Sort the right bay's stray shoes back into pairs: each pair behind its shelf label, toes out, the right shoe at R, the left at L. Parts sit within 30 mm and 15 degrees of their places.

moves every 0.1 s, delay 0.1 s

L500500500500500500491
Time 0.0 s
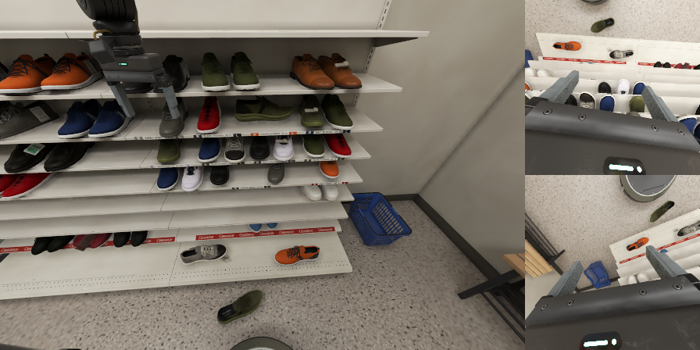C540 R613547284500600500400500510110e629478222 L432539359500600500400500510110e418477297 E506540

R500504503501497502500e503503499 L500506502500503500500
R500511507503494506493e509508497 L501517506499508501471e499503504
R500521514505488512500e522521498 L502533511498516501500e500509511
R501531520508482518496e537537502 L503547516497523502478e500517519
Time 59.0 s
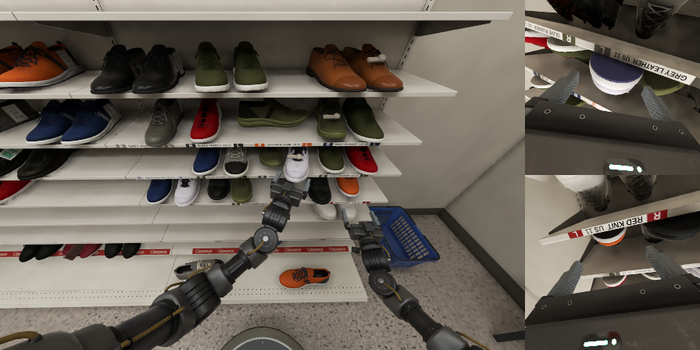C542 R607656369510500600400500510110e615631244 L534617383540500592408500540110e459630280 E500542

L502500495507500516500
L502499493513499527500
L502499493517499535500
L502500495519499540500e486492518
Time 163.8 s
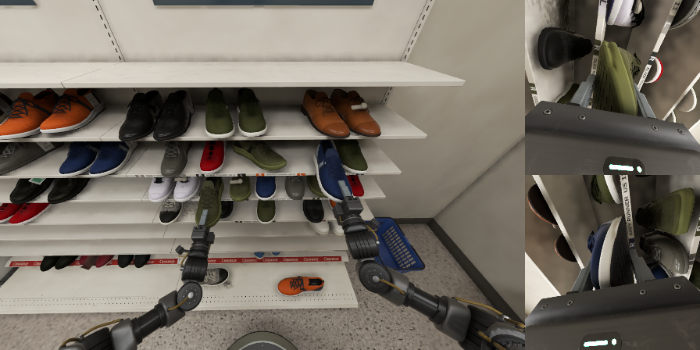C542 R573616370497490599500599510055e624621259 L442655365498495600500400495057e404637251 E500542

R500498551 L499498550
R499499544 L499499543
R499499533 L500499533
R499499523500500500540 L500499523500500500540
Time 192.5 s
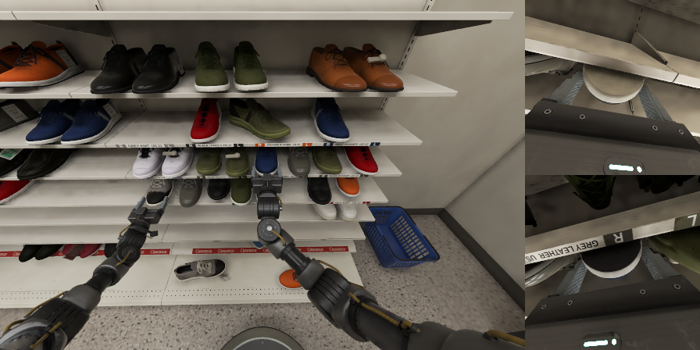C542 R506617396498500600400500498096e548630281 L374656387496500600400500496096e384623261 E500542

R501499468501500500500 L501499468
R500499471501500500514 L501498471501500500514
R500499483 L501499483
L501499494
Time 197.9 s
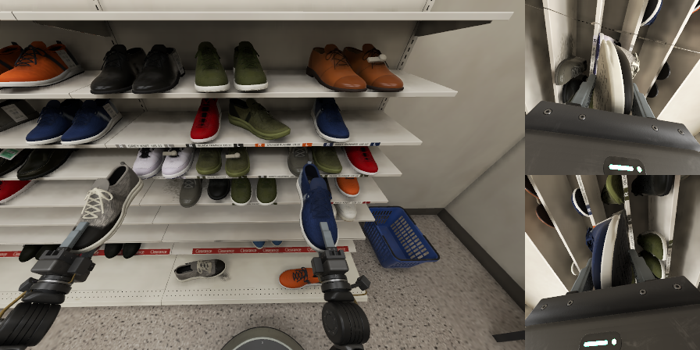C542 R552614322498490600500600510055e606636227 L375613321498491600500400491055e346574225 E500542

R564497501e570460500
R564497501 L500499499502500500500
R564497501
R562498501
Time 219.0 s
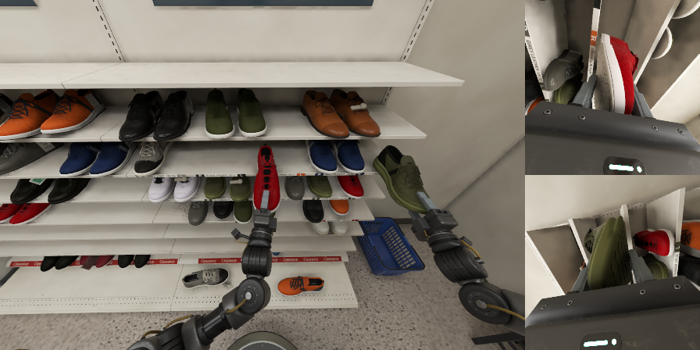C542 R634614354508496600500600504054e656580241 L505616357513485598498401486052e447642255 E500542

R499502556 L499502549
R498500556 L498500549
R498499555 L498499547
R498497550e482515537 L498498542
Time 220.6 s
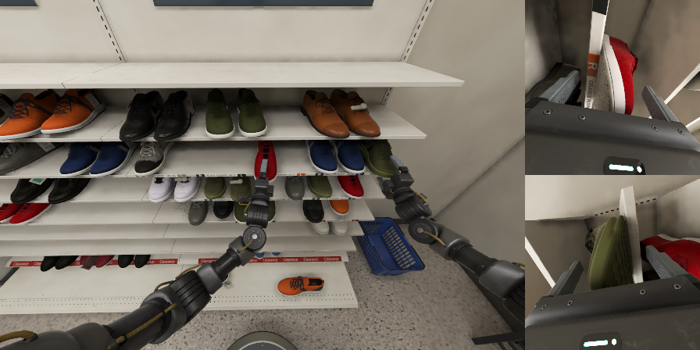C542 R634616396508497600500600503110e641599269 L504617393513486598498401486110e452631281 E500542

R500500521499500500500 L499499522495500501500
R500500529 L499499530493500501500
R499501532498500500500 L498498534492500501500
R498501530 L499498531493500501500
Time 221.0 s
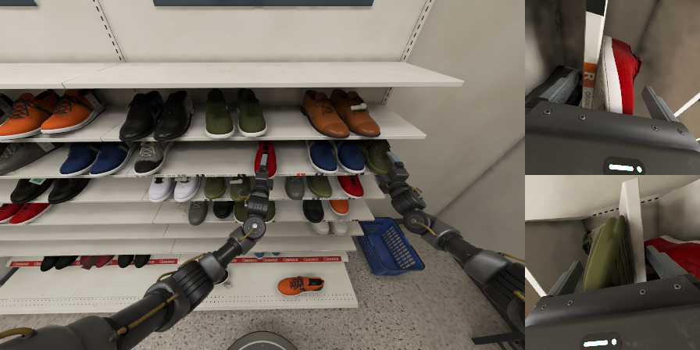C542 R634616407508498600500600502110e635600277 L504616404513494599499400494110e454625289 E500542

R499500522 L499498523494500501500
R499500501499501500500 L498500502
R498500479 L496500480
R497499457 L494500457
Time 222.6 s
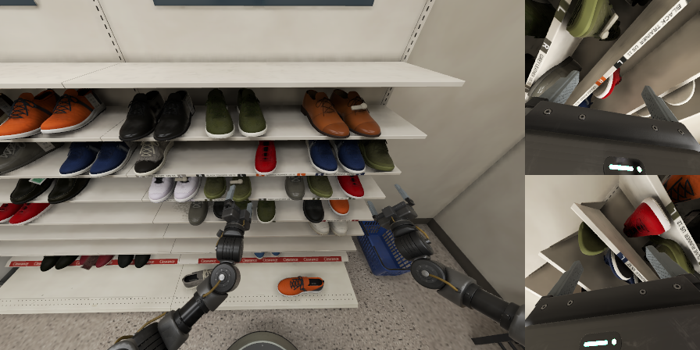C542 R622633370507501600439579504110e642606250 L476632368506497600439421501110e432643252 E500542

R486531500502499535500 L458531499498497465500
R485532500502499535500e480523500 L457532499498497465500e484501485
R485531500502499535500 L457531499498497464500
R485530499502499535500 L458531499498497465500
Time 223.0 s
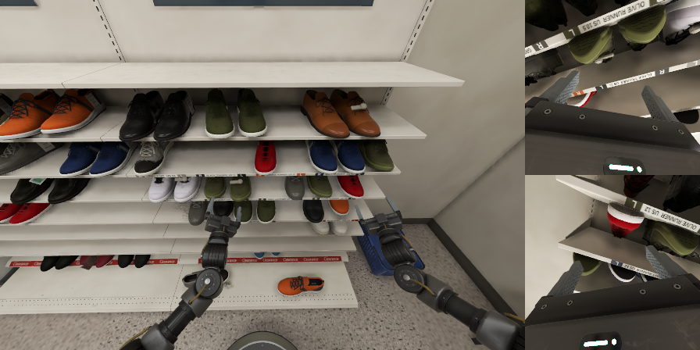C542 R616646370505501600408539504110e633616250 L459645368500497600408461499110e426643245 E500542

R487528499502500532500 L462529499499498467500
R490522499501500525500 L470523499499498474500
R493515500501500517500 L479515500499499482500
R497507500501500509500 L489508500499499491500
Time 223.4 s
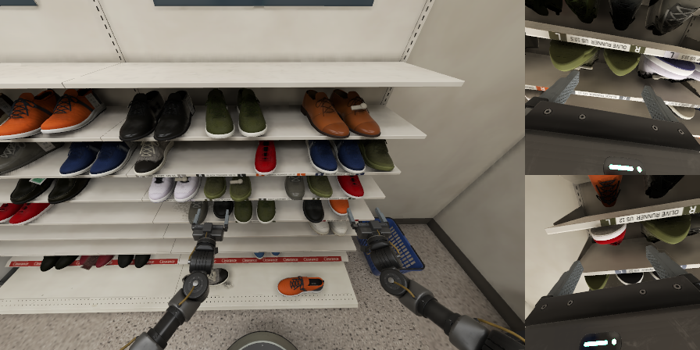C542 R612654370505501600400506504110e626622249 L447654367497499600400495497110e424643242 E500542

hold
R501500500
hold
hold
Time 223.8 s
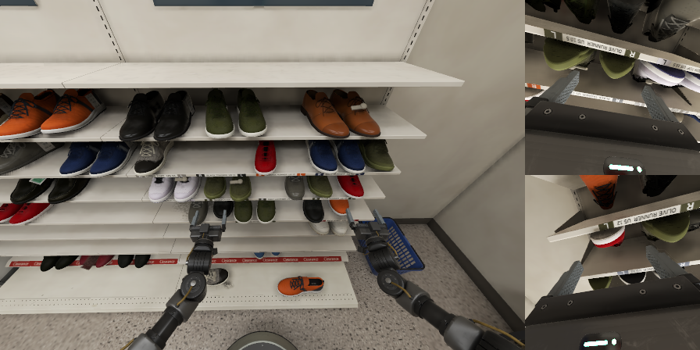C542 R612656370504500600400500504110e624624249 L445656367496500600400500496110e423643241 E500542

hold
hold
L501500501
hold
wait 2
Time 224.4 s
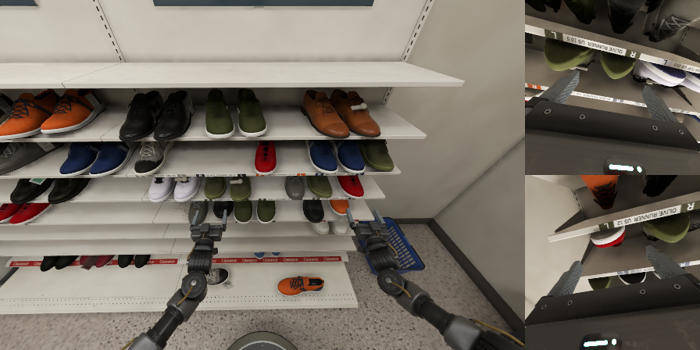C542 R612656370504500600400501504110e624624249 L445656368496500600400500496110e424643242 E500542

hold
R500503500e502502501 L500503500e498503500
R500509500e502508501 L500509500e498509500
R500516500e501516500 L500516500e499516499
R500522500e499521499 L500521500e500521499
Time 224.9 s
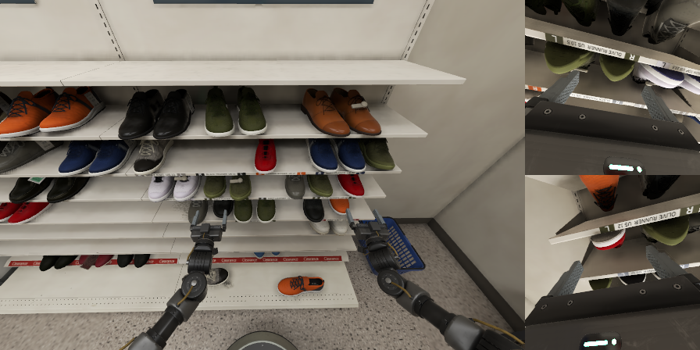C542 R612656370504500600400501504110e625623249 L445656368496500600400500496110e423642242 E500542

R500527500e498524500 L500527500e501523500
R500528500e497525500 L499528500e501523500
R499524500e499523500 L500524500e501522500
R499522500e500522500 L500522500e500522500
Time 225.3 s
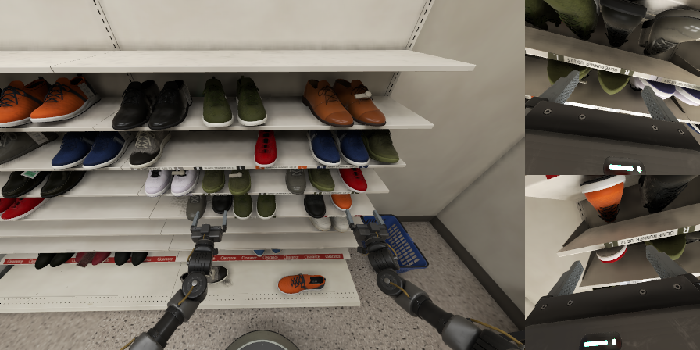C542 R612657370504500600400501504110e624623250 L445657368496500600400500496110e424642242 E500542

R500521500e501521500 L500521500e500522500
R500521500e500522499 L499522500e499522500
R500521500e501522499 L500522500e500522499
R500523500e500522499 L500523500e500522499
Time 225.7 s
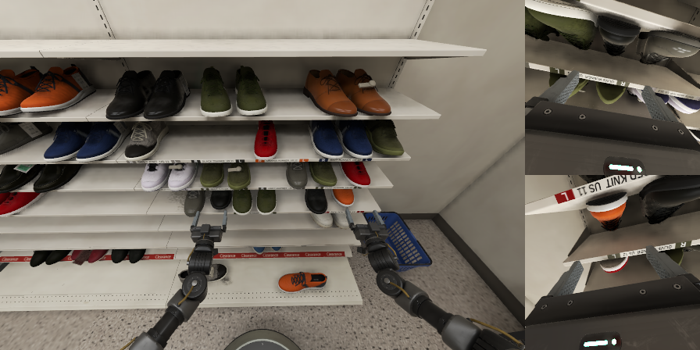C542 R612657370504500600400501504110e624623250 L445657368496500600400500496110e424642242 E500542

R500521500e501521500 L500521500e500522499
R500522500e500522500 L500522500e499522500
R500522500e500522499 L500522500e499522500
R500522500e500522499 L500522500e500522500
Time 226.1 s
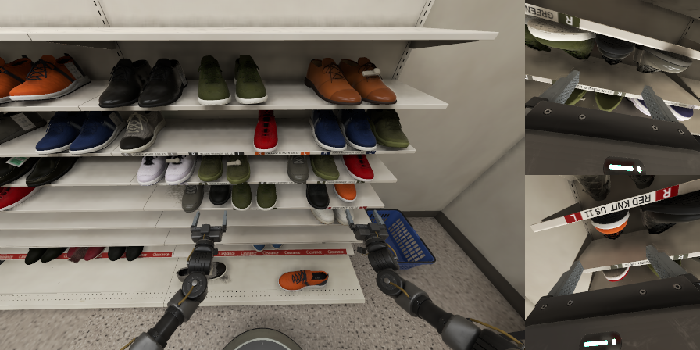C542 R612657370504500600400501504110e624623250 L445657368496500600400500496110e424642242 E500542

R500519500e502521499 L500519500e499522499
R500514500e504517499 L500514500e498520499
R500506500e504509499 Le498512499
hold
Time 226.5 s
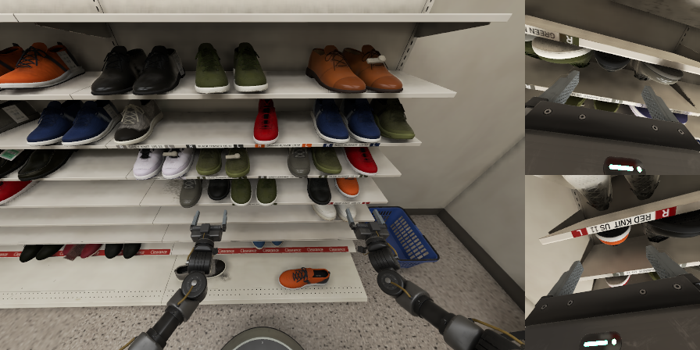C542 R612656370504500600400501504110e624623249 L445656368496500600400500496110e423643242 E500542

hold
hold
hold
R500501509 L500501508
R500501520500500501500 L500502518
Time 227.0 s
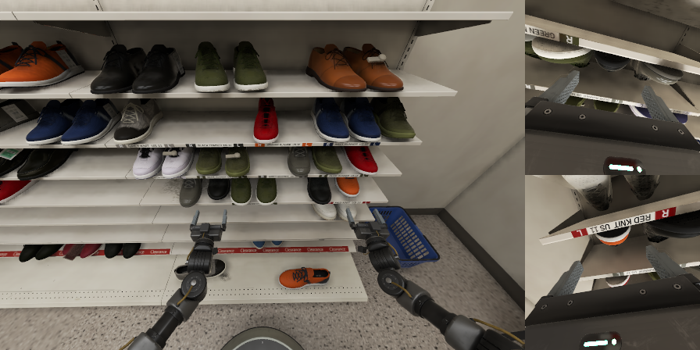C542 R612655370504500600400501504110e625624249 L445655368496500600400500496110e423643242 E500542

R500501534 L499502532
R500502543 L499502539
R501501544500499500500 L500501540
R501501540 L500501536499501499500
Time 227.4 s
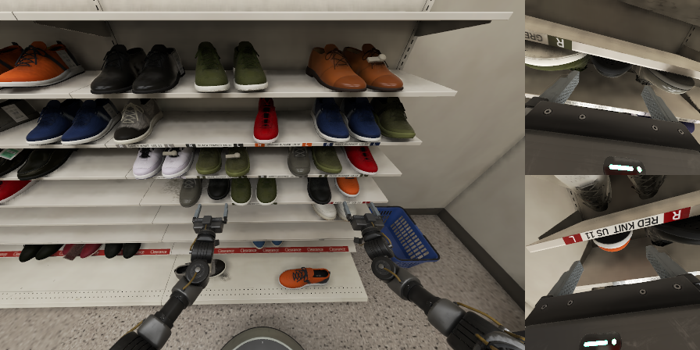C542 R612656385504500600400500504110e617625263 L445656381496499600400500496110e427641256 E500542

R501500534 L499500532
R501500530 L499500529
R501500525 L500500524
R501500520499500500460 L500500519500500500460
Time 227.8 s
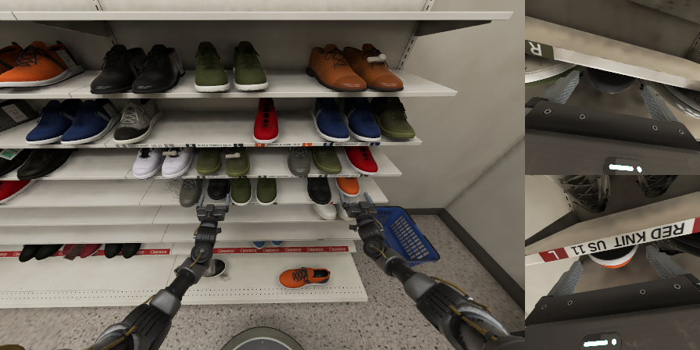C542 R612656398503500600400500503110e612624274 L445656393497500600400501497110e429639265 E500542

R500500511499500500460 L499500510500500500460
R501500504500500500460 L499500503500500500460
R500500500500500500460 L500500499500500500460
R500500499500501500490 L500500499500500500490
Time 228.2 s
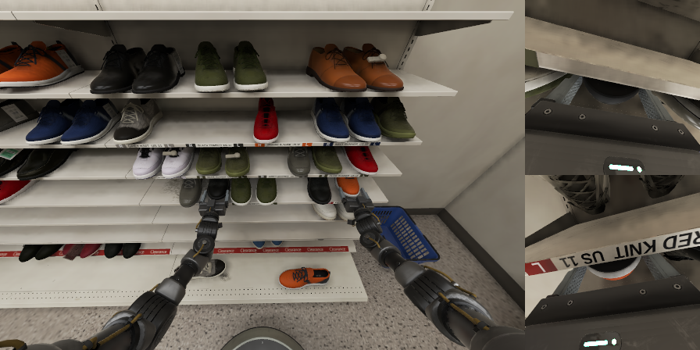C542 R612656403503500600400500503096e608623279 L445656398497500600400501497096e430637270 E500542

R500500499500501500490 L500500500500500500490
R500500497500500500490 L500500498500500500490
R500500486 L500500488
R499500473 L501500475
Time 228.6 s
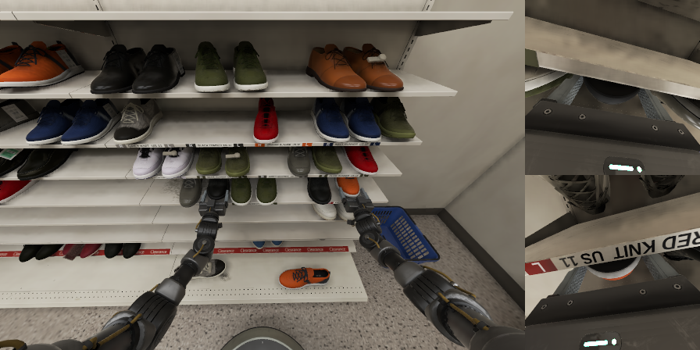C542 R612656402503500600400500503096e609623277 L445656397497500600400501497096e430638269 E500542

R499500459e524504462 L501500461
R498500453e526502458 L501500456
R498500458 L501500461
R498500468500500500514 L501500471500500500514
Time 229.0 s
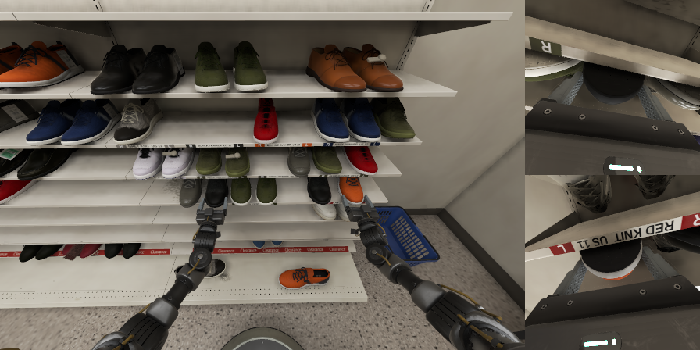C542 R612656389504500600400500504096e617625265 L445656385497500600400501497096e427641257 E500542

R499500483 L500500484
R499500494
hold
R500500499500499499500 L500500500500500502500
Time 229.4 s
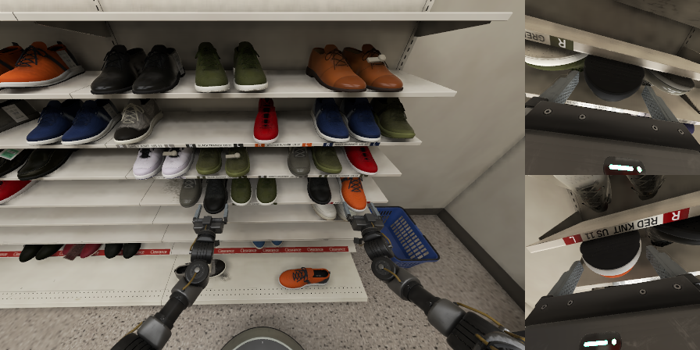C542 R612656380504500600400500504110e621625257 L445656377497500600400500497110e426643250 E500542

R500500496500500492500 L500500497500500509500
R500500493499500482500 L500500493499500518500
R499500491499500470500 L500500490499500530500
R500499491499500461500 L500500491500500539500
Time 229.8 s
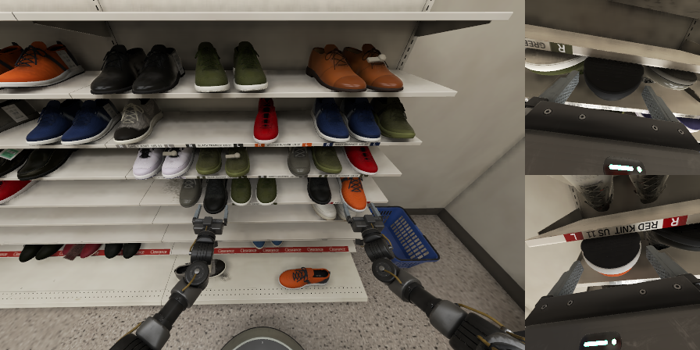C542 R612656378504501600402517504110e623624256 L446656375497500600402483497110e423642249 E500542

R500500494500501456500 L500500494500499544500e485497506
R500500499500501455500 L500499499500499545500
R500500501500501454500e503494512 L500500501500499545500
R500499501500501454500 L500500501501499546500
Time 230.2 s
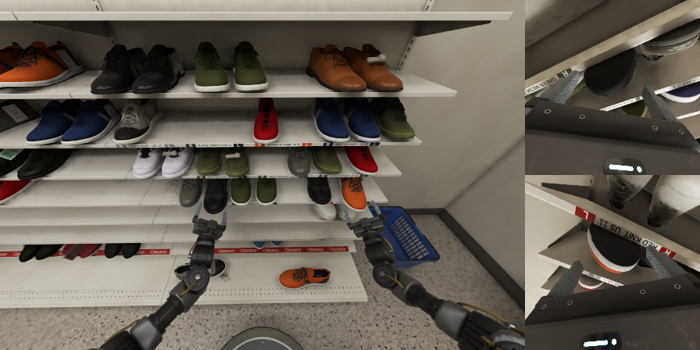C542 R611656376504499600424565504110e624622258 L446656373497499600425434497110e418641251 E500542

R500499502500502458500 L500500502501499542500
R500500504501501464486 L500500505501499536485
R500500513501501471500 L499500513502498529500
R500500521502501479476 L499500521503499521475
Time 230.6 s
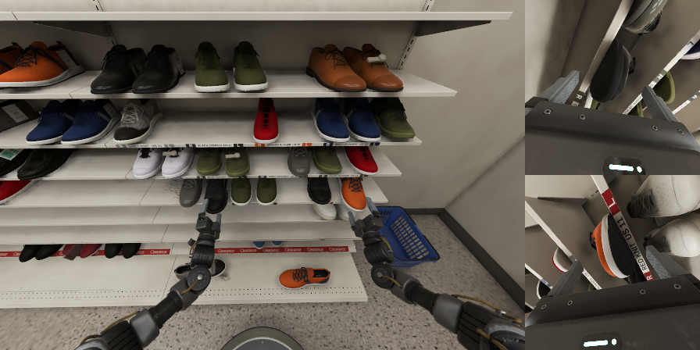C542 R612656377504495600480598506102e623620264 L446656374497496600480402495106e415639257 E500542

R500501524503501486500 L500501524503499514500
R501501521503501491460 L499501521502499509460
R501500512501501495460 L500500512501500505460
R500499504500500498460 L500500504500500502460
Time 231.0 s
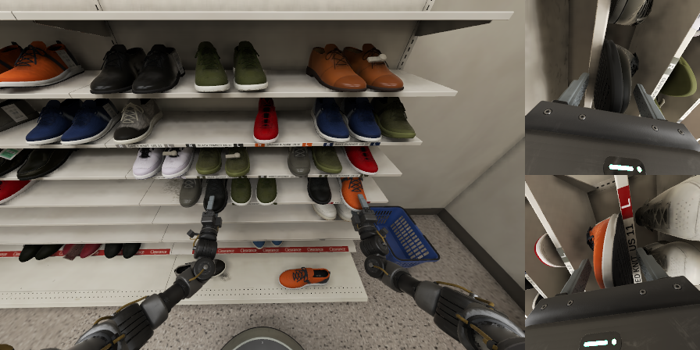C542 R612656386504490599499600510064e616622271 L445657383496491600500400491064e419637265 E500542

R500500500500500500460 L500500500500500500460
R500500500500500501490 L500501499500500500490
R500500500500500500490 L500501499500500500490
R500500500500500500490 L500501499500500500490
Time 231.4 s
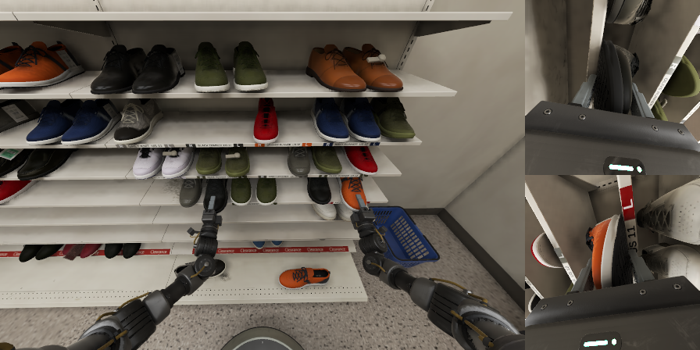C542 R612656387504490599500600510054e616622271 L445656384497491600500400491053e419638265 E500542

hold
hold
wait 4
R499498487 L501499487
R499497473 L501497472
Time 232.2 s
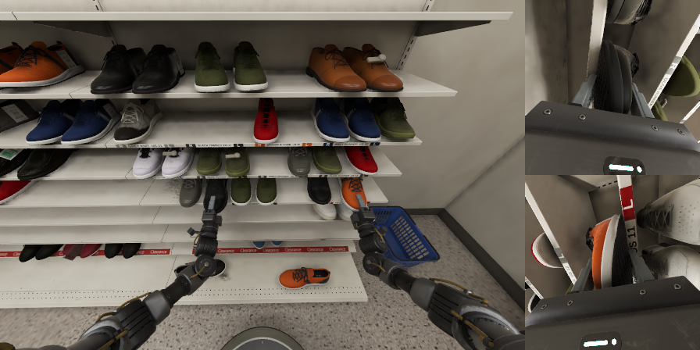C542 R612656387504490599500600510054e616622271 L445656384497491600500400491053e419638265 E500542

R498497454 L501497453
R498497442e528492462 L501497441
R497498435 L502498435
R498498435 L502498434e481501453
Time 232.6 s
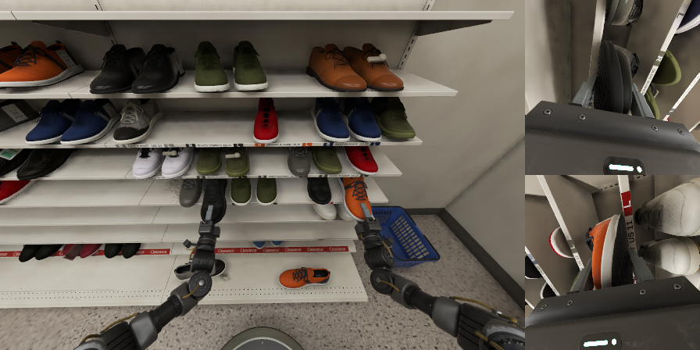C542 R611656367505491600500600509054e628620255 L446656363496491600500400492053e411640246 E500542

R497498434 L502498433
R497497433 L501497434
R497497434e509495453 L501494439
R497496436e503497446 L500488447
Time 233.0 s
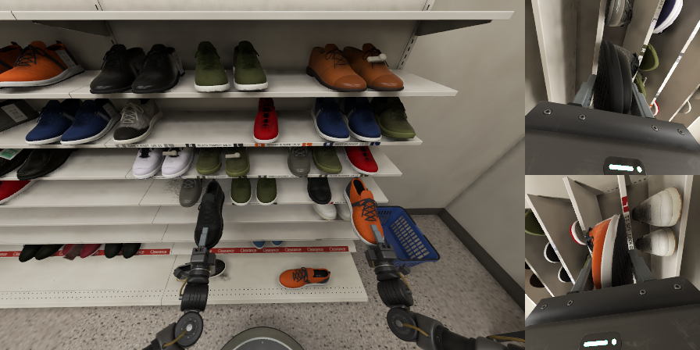C542 R610655339504492600500600508054e635616237 L447655336497492600500400492053e405639227 E500542

R497495445e498498448 L498475463
R494494456e496498457 L495461478
R484489474e495500474 L493447491502501500500
R472483488502499500500 L491439498
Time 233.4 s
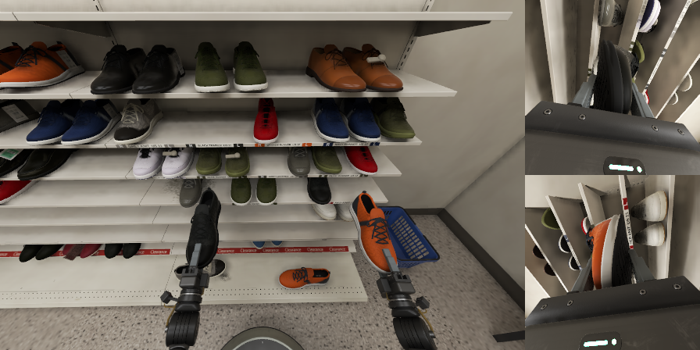C542 R609654320504492600500600508054e635615222 L446647323497493600500400493053e400636219 E500542

R458475497 L491434501
R448470498501498500500 L491437501
R444465499 L493449500
R443464499502498500500 L495464500503501500500e495499507
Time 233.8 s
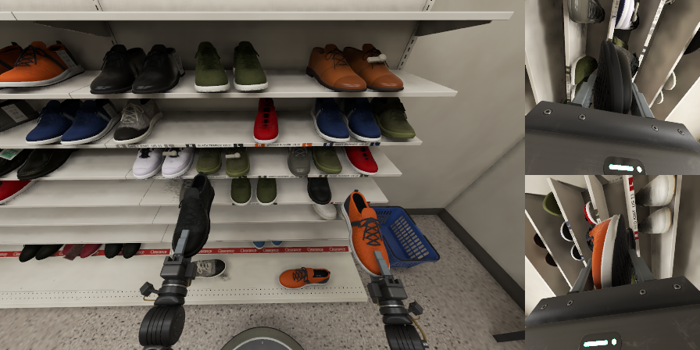C542 R593645316503492600500600508054e632617218 L443622322498494600500400494053e394633219 E500542

R443464499503498500500 L498481500e496499506
R442465499 Le497499503
R443466499502498500500
R442465499502498500500e454528504
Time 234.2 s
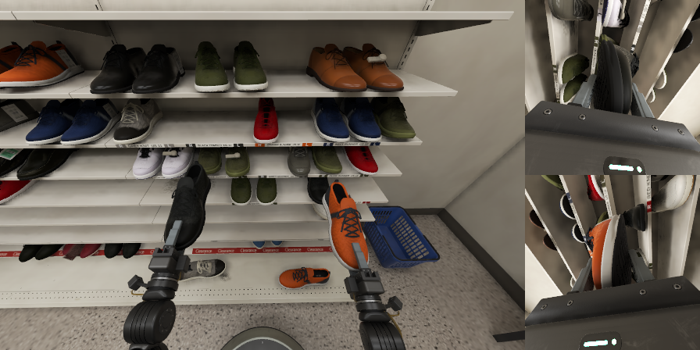C542 R570631316501492600500600508054e621626218 L441613322499493600500400493053e393633221 E500542

R444465499502498500500e449527505 L500498499503500500500
R447467499502498500500
R458473499
R470480499
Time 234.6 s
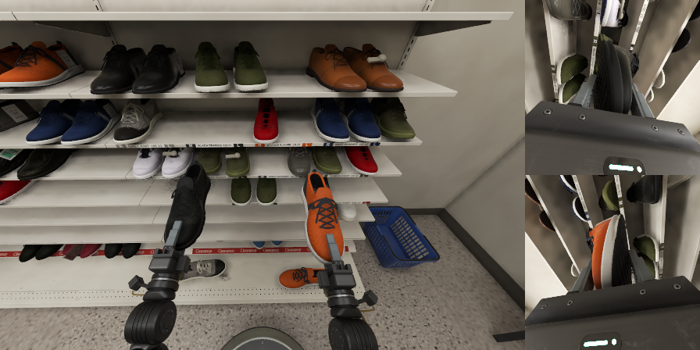C542 R547618316499492600499600508054e600637219 L441613322499491600500400491053e393633221 E500542

R485490499
hold
L500499500
hold
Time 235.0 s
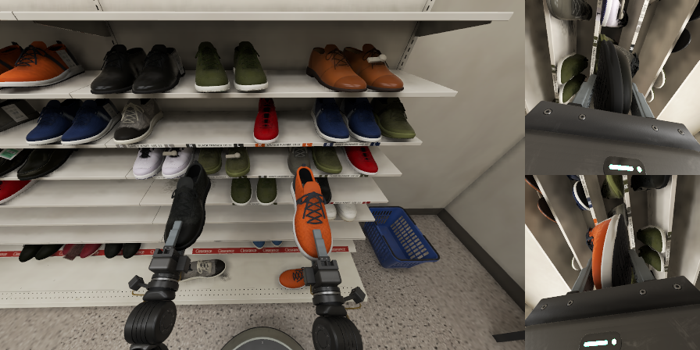C542 R539613315498491600499600509054e589641218 L441613322499491600500400491053e393633221 E500542

R500499500502499499500
hold
R500499499502500500500
hold
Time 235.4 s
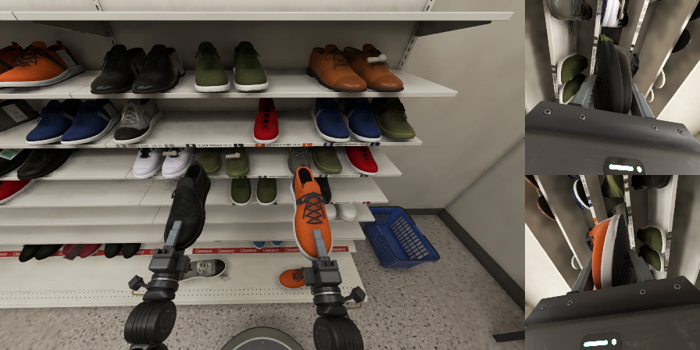C542 R539613316497491600500600509054e591640219 L441613322499491600500400491053e392632221 E500542

hold
R500498500
hold
L501498500
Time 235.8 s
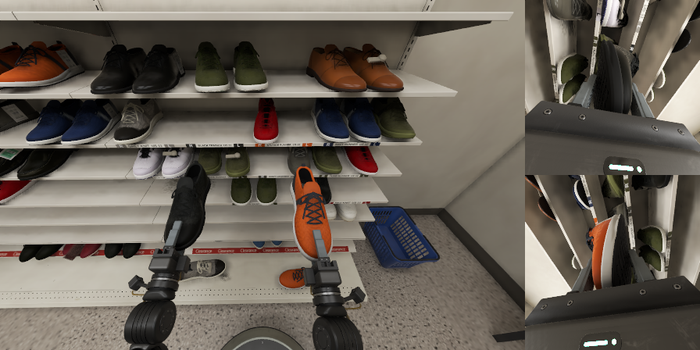C542 R539613315498490600500600510054e590640219 L441613322499491600500400492053e392632221 E500542

hold
hold
L500498499
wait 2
R500498500 L500497500
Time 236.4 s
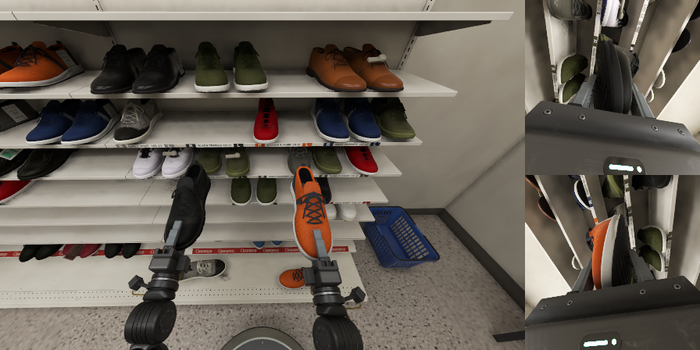C542 R539613315498490600500600510054e590640219 L441613322499491600500400491053e393633221 E500542

R500493500e501494502 L500492500e502495500
R500486499e501487502 L500486500e501488500
R500479499e501481501 L500479499e501481501
R501475499e499479501 L500474499502500500500e501480501
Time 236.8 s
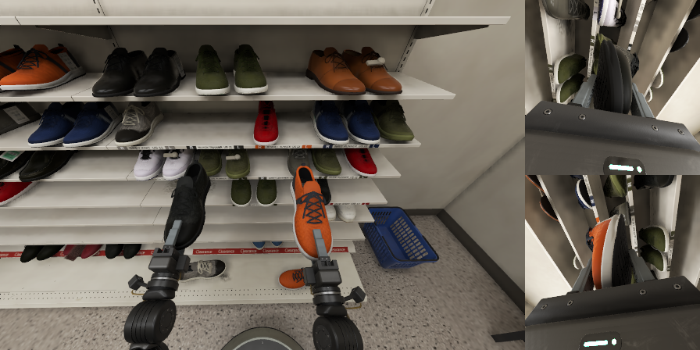C542 R539612315498490600500600510054e590641219 L441612322498492600500400492053e393633221 E500542

R501473500e498479501 L500472499e502480501
R500476500e500479501 L500476500e501480501
R500478500e501479501 L501479500e500479501
R500478499e501479501 L500478500e500479501
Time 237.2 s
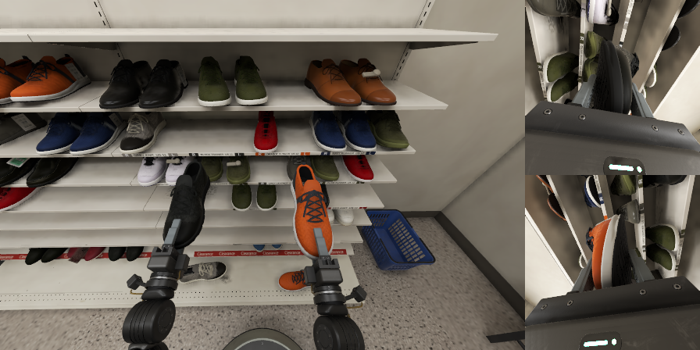C542 R539611316498490600500600510054e589641219 L441611322498491600500400491053e393633221 E500542

R500479499e501479500 L500478499e500479501
R500479499e501479500 L500478499e500479500
R500478500e501479501 L500478499e500479500
R500479500e501479501 L500479500e500479501
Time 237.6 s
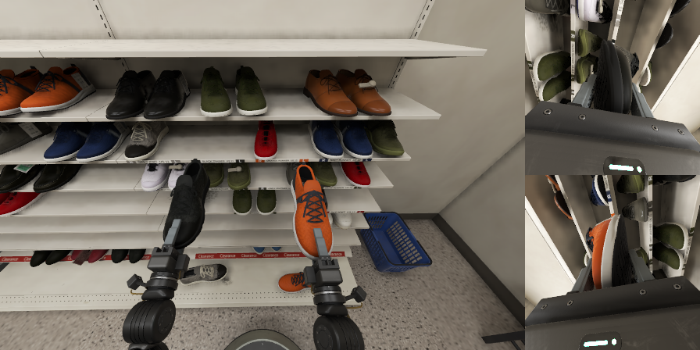C542 R539611315498490600500600510054e589642219 L441611322498491600500400491053e393634221 E500542

R500479500e501479501 L500479500e500479501
R500478499e501479501 L500478499e500479501
R500479499e502479501 L500479499e500479500
R500478499e501479501 L500478499e500479500
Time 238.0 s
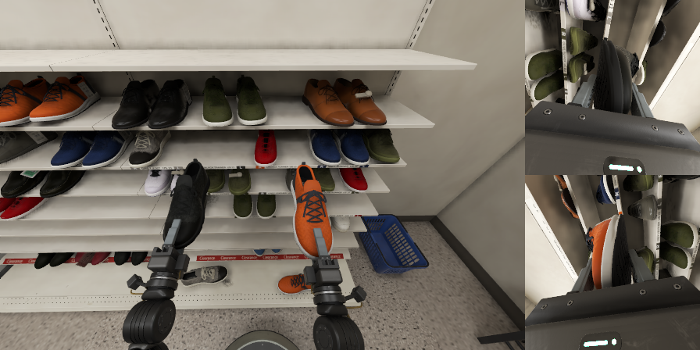C542 R539611315498490600500600510054e589642219 L441611322498491600500400491053e393634221 E500542

R501479500e501479500 L500479500e500479501
R501481500e502479500 L500481500e500479501
R500488499e505480501 L500487500e499480500
R500494499e504488501 L500493499e499488500
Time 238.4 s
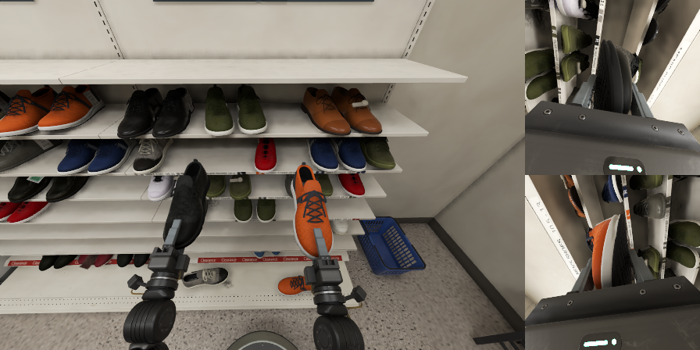C542 R539611315498490600500600510054e590642219 L441612322498491600500400491053e393634221 E500542

Re502496501 Le500496500
hold
hold
hold
R499498512 L500498510
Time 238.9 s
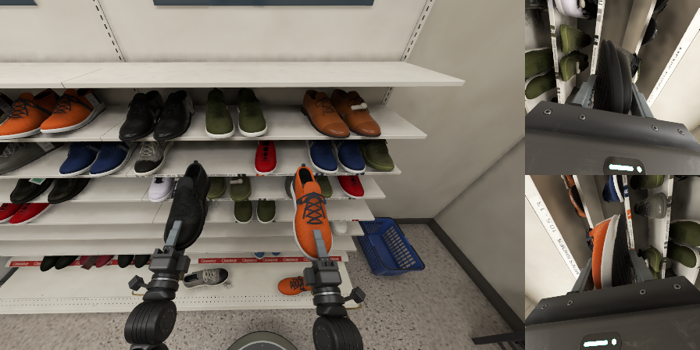C542 R539613315498490600500600510054e590640219 L441613322498491600500400491053e393633221 E500542

R499498526 L500498522502500500500
R498498542502500500500 L500498535
R498499551 L500500541
R499500551e498500549 L499500543e501500539
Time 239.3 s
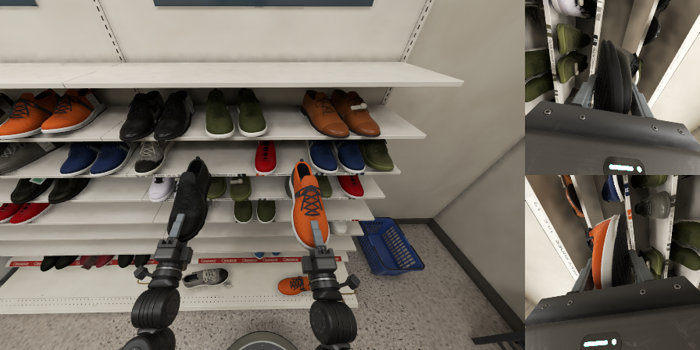C542 R538613325498490599500600510054e589642228 L441613330498491600500400491053e393634228 E500542

R500501547e500497545 L500501542502500500500e500498539
R500503546e501495542 L499503544
R500505550e501494542 L499506548
R500506555e500491544 L499505553
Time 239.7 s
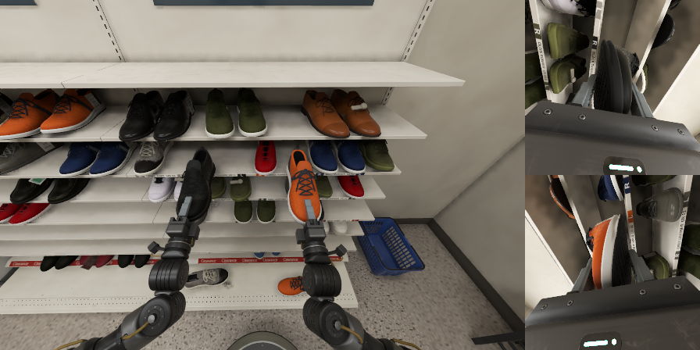C542 R538614348498490599500599510054e588641251 L441615351498490600500400490053e394633248 E500542

R500505559e498489545 L499503555
R500502561 L499500556
R500500561 L499499555
R499499556 L499499549
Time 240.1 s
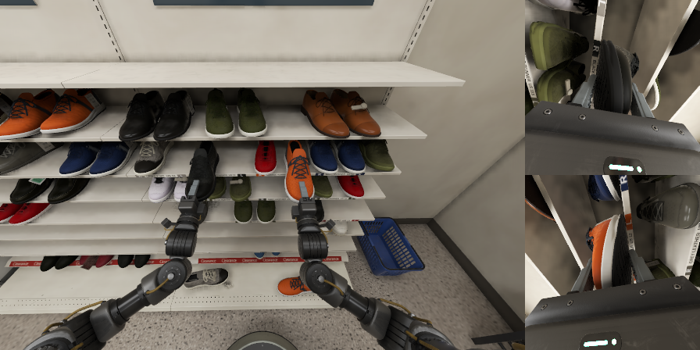C542 R537616369498490599500599510054e587637265 L441616371499490600500400490053e396631260 E500542

R499499549 L499499542
R500499538 L499499532
R500499527500500500540 L500499523500500500540
R500499513500500500540 L500499511500500500540
